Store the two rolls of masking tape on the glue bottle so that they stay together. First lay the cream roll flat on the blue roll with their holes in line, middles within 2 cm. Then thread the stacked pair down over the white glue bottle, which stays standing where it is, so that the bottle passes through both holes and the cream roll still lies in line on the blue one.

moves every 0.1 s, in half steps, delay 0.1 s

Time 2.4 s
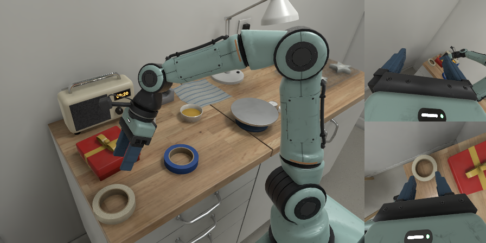C538 R464626364463589474456508589050e557549367 L545568255406514532525464590094e674571247

R478566508520528483500
R484558506517524486497
R488540502512516490497
R496522501
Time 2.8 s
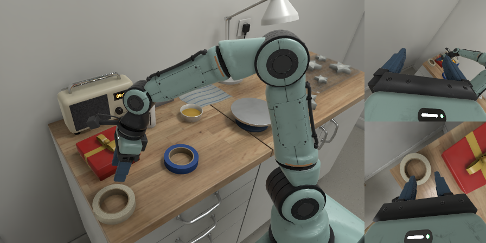C538 R461637366470595490471501596047e547550363 L545568255406514532525464590094e674571247

hold
hold
hold
hold
hold
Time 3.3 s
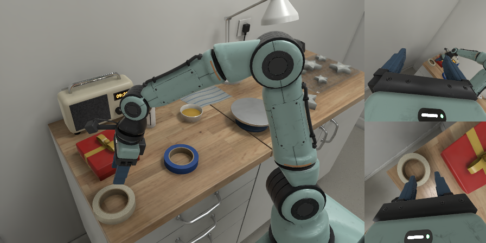C538 R460639366471595492473500596047e545551363 L545568255406514532525464590094e674571247

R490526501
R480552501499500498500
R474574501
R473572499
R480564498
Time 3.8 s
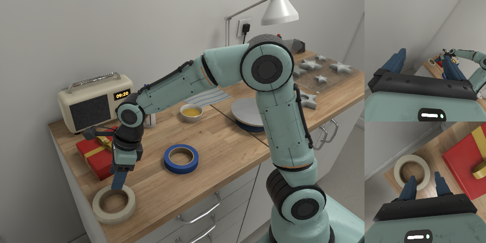C538 R458646366472596492473500596047e539553362 L545568255406514532525464590094e674571247

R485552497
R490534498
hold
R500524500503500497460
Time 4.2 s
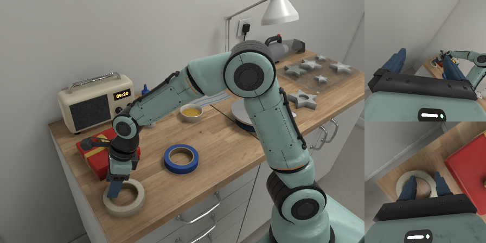C538 R454653366470595491474501596046e533556362 L546568255406514532525464590094e674571247

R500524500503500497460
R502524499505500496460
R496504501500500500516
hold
